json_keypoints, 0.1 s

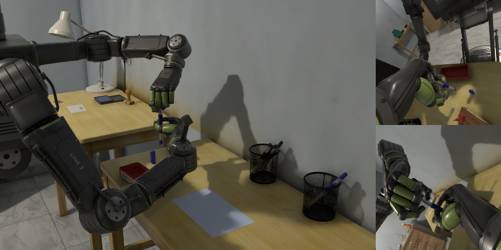R 458 8 162, -37 91 17, 92 38 -3, 2, tips 18 33 107, 19 55 108, 6 45 63, -10 43 56, -22 42 51. L 458 -4 190, -6 -5 -100, 79 60 -7, 12, tips 18 -28 106, 17 -66 107, 7 -44 74, -10 -40 66, -21 -40 59. Base. Camera -32 -1092 564, 45 83 -33, 88 -48 -2
{"right": {"points": [503.0, -101.2, 141.2, 448.4, 4.1, 162.3, 468.4, 12.4, 161.6], "thumb": [18.2, 33.2, 107.3], "index": [18.8, 54.6, 108.4], "middle": [6.4, 45.3, 63.0], "ring": [-9.8, 42.8, 55.7], "little": [-21.8, 41.9, 50.7]}, "left": {"points": [464.5, 1.1, 309.7, 470.6, 5.2, 188.9, 445.1, -14.1, 191.2], "thumb": [17.8, -27.9, 106.1], "index": [17.4, -66.3, 107.5], "middle": [6.5, -43.7, 73.9], "ring": [-10.1, -40.3, 66.3], "little": [-21.1, -39.5, 59.3]}, "base": [0.0, 0.0, 0.000]}

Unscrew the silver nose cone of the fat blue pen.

{"right": {"points": [503.1, -101.3, 141.0, 449.3, 4.3, 162.2, 467.7, 12.0, 161.6], "thumb": [17.2, 44.2, 102.3], "index": [21.8, 41.6, 98.4], "middle": [6.4, 45.3, 63.1], "ring": [-10.1, 43.3, 55.9], "little": [-21.4, 42.0, 50.7]}, "left": {"points": [466.6, 7.1, 301.4, 469.0, 4.8, 180.8, 449.3, -10.0, 183.3], "thumb": [17.8, -32.9, 106.1], "index": [18.4, -61.3, 107.5], "middle": [6.5, -43.8, 74.0], "ring": [-10.1, -40.3, 65.8], "little": [-21.4, -39.5, 58.8]}, "base": [0.0, 0.2, 0.000]}
